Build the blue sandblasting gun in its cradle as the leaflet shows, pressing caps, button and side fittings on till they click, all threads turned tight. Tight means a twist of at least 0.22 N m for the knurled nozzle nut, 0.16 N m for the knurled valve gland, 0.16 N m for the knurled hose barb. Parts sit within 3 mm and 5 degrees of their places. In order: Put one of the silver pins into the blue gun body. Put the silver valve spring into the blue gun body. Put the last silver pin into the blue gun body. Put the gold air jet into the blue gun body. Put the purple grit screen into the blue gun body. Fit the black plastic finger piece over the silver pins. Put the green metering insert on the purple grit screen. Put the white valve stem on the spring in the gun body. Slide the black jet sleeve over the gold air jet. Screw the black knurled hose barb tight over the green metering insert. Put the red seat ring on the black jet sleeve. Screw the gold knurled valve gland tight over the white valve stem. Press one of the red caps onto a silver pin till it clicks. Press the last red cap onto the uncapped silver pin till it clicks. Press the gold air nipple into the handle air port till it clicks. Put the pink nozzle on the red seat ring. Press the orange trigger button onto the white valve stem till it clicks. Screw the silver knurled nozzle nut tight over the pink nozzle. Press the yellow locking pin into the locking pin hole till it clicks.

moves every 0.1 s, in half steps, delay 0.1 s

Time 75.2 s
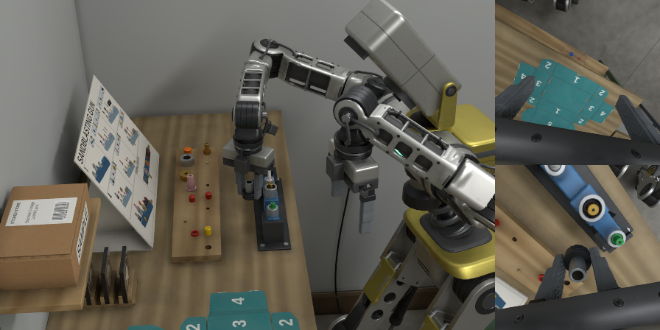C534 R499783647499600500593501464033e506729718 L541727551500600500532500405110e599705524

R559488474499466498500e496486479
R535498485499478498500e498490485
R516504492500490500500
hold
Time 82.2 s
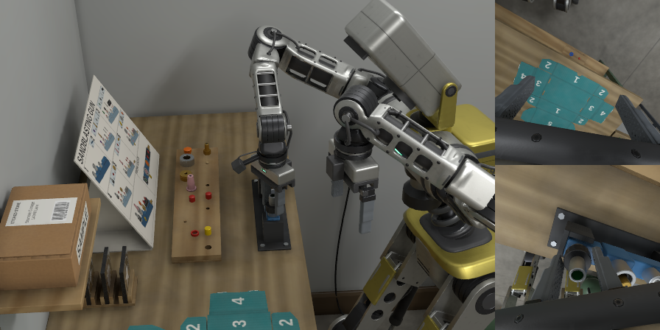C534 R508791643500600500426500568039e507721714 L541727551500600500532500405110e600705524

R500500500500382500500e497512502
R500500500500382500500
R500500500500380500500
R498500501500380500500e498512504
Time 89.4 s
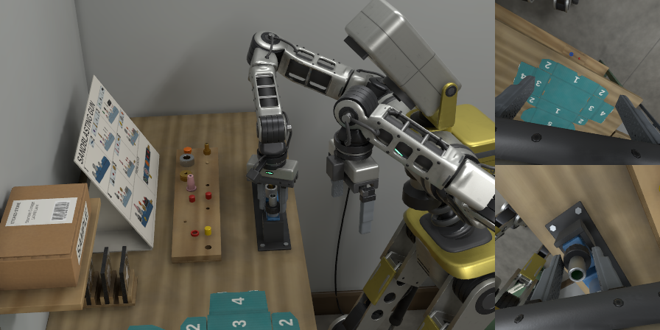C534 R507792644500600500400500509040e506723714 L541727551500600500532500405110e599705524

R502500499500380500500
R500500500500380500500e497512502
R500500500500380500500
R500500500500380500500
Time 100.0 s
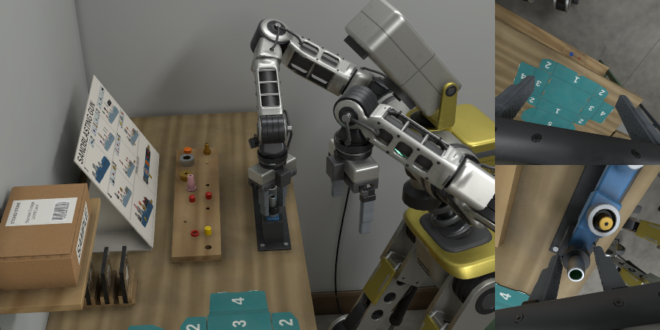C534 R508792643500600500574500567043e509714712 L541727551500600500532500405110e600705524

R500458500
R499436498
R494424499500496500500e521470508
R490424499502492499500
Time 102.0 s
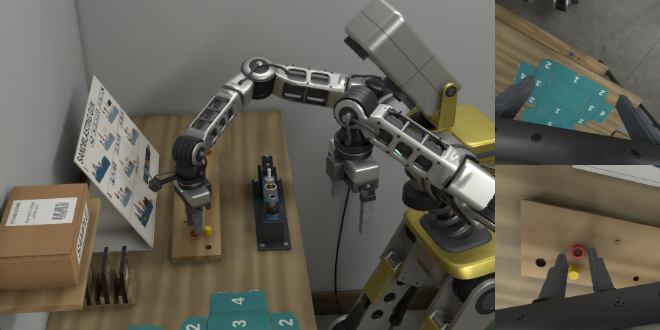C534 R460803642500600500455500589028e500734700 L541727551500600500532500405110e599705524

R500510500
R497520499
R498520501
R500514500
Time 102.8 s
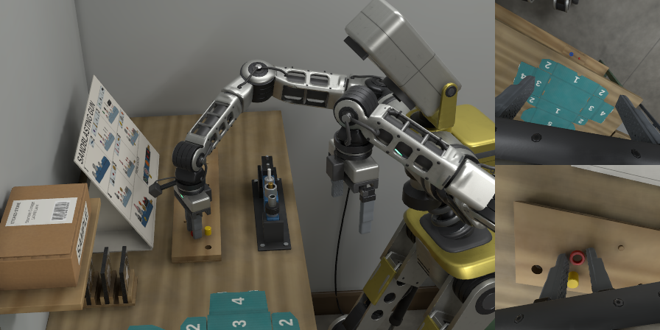C534 R460807642500600500455500589019e500735700 L541727551500600500532500405110e599705524

hold
R500498500
R500492500500500500495
R500480500
R503464501
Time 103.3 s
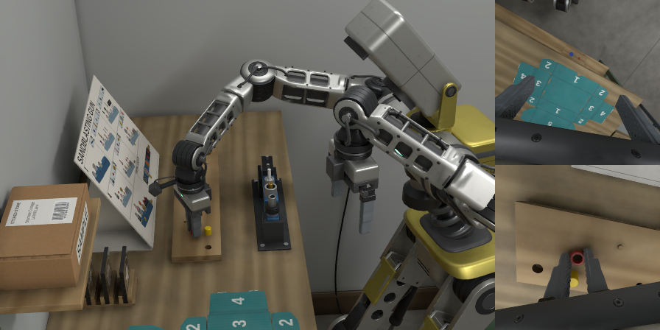C534 R460805642500600500455500589019e500735700 L541727551500600500532500405110e599705524

R508450502500496500500
R521440508500482500500
R539440513499468498500
R563446521501452497500
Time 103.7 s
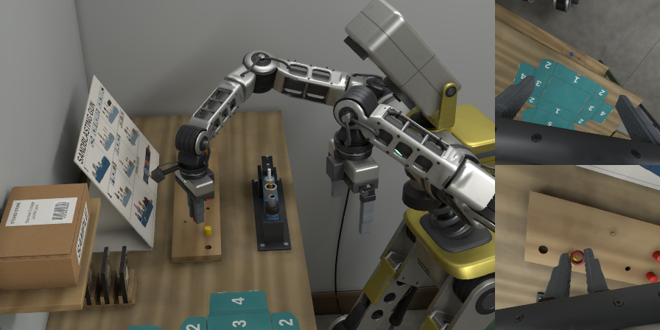C534 R464794643500600500444500583019e502729705 L541727551500600500532500405110e599705524

R582456528502438499500
R600464534500424500500e527478568
R609466537499416498500e531478568
R609468537501416497500e531488563
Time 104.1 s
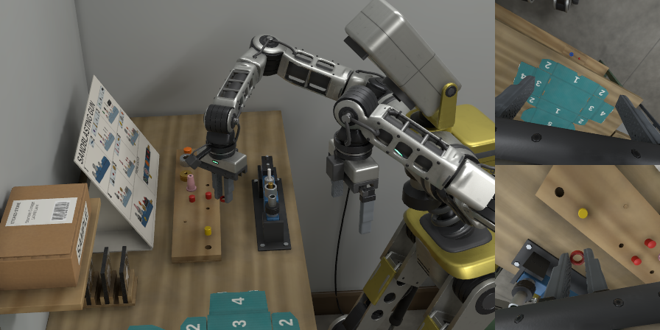C534 R481786649499600500414500551019e505725715 L541727551500600500532500405110e599705524

R602472534502420499500e527496554
R588476530502432499500e522500543
R570480524502446499500e519498533
R547488515501464497500e513498520
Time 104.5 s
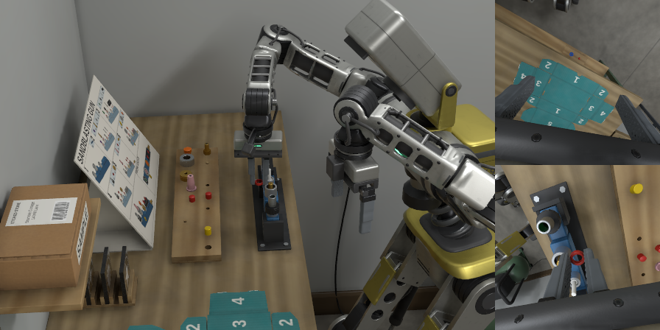C534 R501780656499600500400499499019e511723727 L541727551500600500532500405110e599705524

R529494508501478497500
R512496504500490500500
R504498502
hold
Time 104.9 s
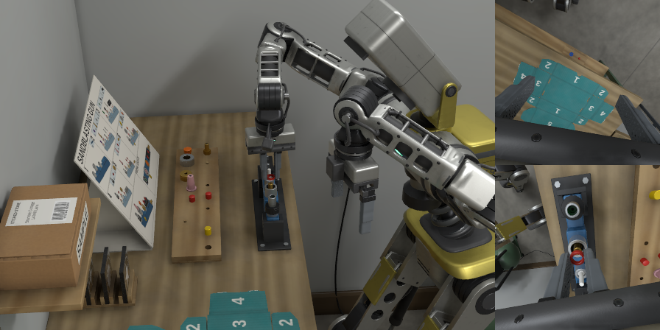C534 R507779658500600500401500485019e514723730 L541727551500600500532500405110e599705524

hold
R499508498
R499514498499500498500
R499516498
R500514500
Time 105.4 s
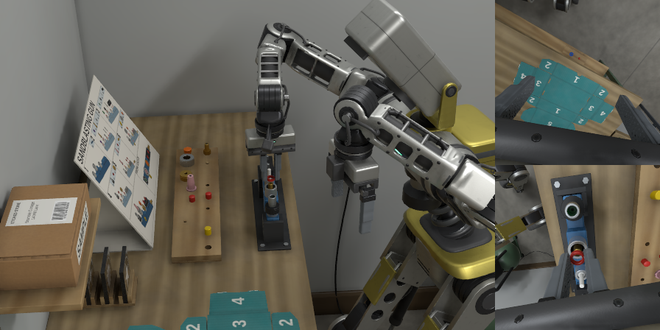C534 R507780658500600500401500485019e513724730 L541727551500600500532500405110e599705524

R500512500
R500510500
R500506500
hold
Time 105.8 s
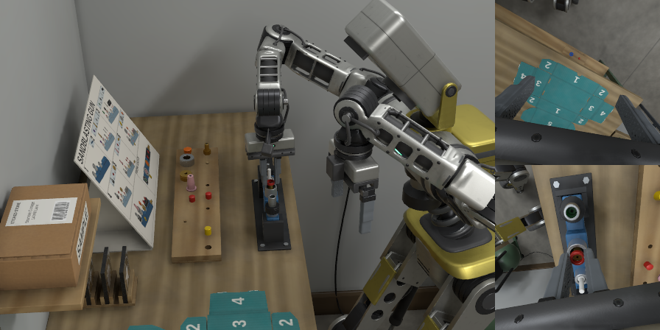C534 R507783658501600500401500485019e513725730 L541727551500600500532500405110e599705524

hold
R500506500
R500512500
R500512500
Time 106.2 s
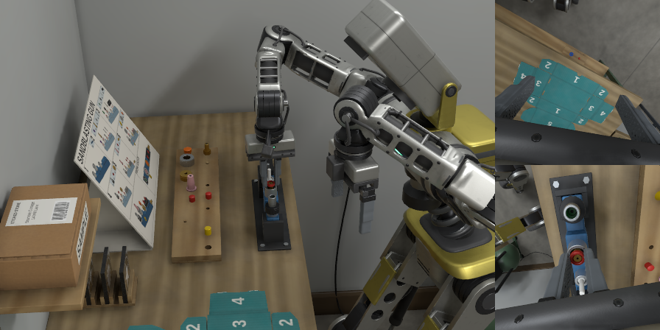C534 R507784658500600500401500485019e513725730 L541727551500600500532500405110e599705524

R500506500500500500510
R500502500500500500507
R500500500
R500494500
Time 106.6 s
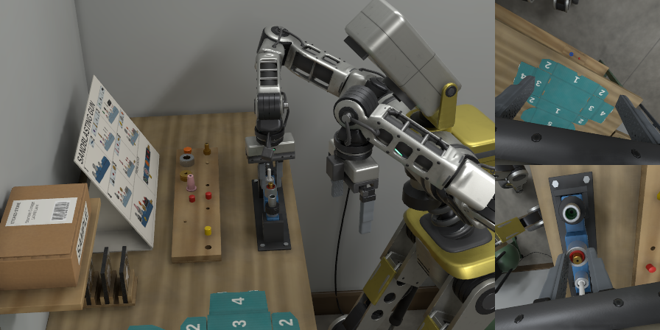C534 R507785658500600500401500485026e512726730 L541727551500600500532500405110e599705524

R500490500500500500489
R500492500
hold
R500506500
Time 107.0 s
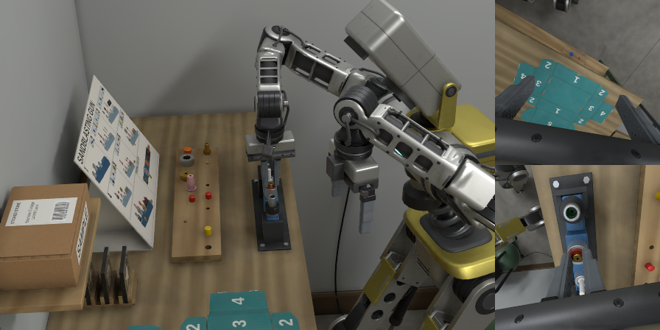C534 R507784658500600500401500485015e513725730 L541727551500600500532500405110e599705524

R500514500
R500512500
hold
R500492500
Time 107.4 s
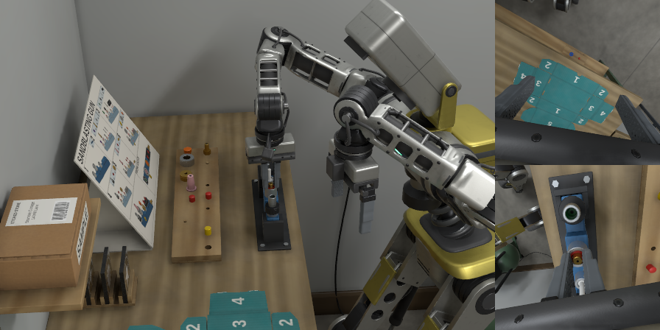C534 R507785658500600500401500485015e512726730 L541727551500600500532500405110e599705524

R498478501
R495460503500498500500
R489448509500494500500
R472454523500482500500e515488516
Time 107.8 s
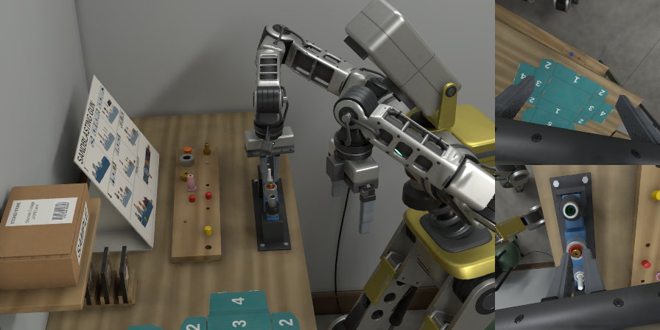C534 R506778659500600500401500483015e514724730 L541727551500600500532500405110e599705524

R450470541500468500526
R429496557500454500500
R415518568500444500500
R410532574500440500500
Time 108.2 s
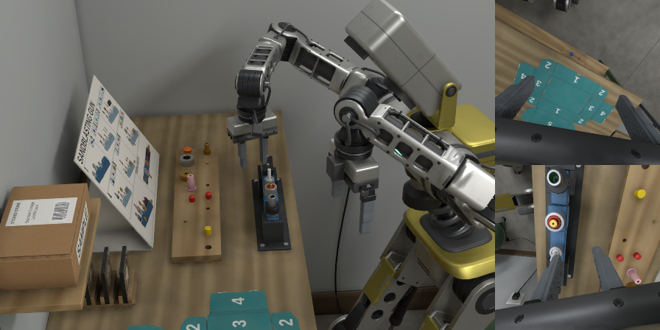C534 R492776669501600499411500454041e517728737 L541727551500600500532500405110e600705524

R408534575501438502500
R408534575501438502500e507520515
R408534575501438502500e502514506
R406536576501438502500e498514501
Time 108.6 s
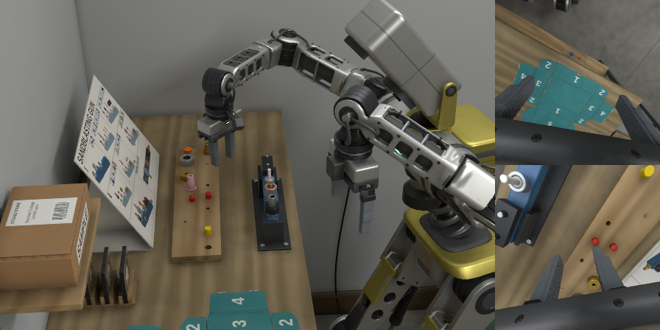C534 R472783685501600500440500420041e519733740 L541727551500600500532500405110e600705524

R407538573501440502500
R416542565501444502500
R430548554501452502500
R453552537501468502500
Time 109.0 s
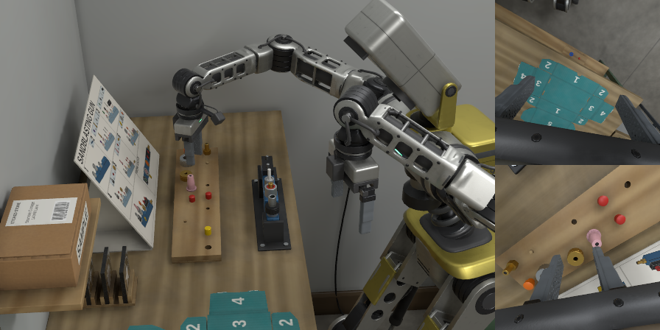C534 R455792700501600500475500403041e516737738 L541727551500600500532500405110e599705524

R472550520501482502500
R487538506
R496524500
R499512498
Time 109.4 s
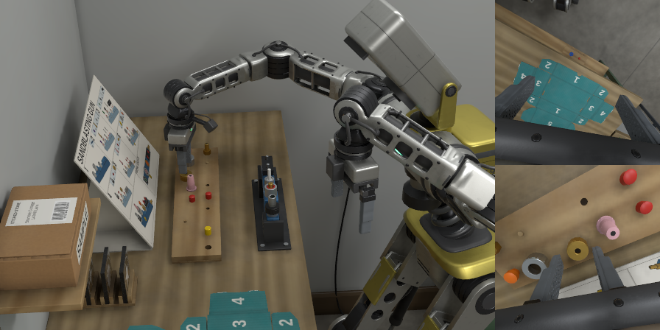C534 R451800702500600501483501401041e514739736 L541727551500600500532500405110e599705524

hold
hold
hold
R500510500
R500520500
